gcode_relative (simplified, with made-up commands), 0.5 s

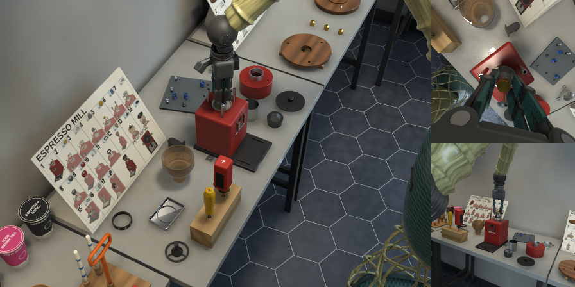R 745 -273 236, 1 -1 -100, 38 -93 1, 29. Base. Camera 485 972 1452, 14 -64 -75, -98 -21 0

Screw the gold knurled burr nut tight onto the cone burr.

G91 G1 X0.2 Y0.5 Z-0.7 A0.0 B0.2 C58.1 S28.9
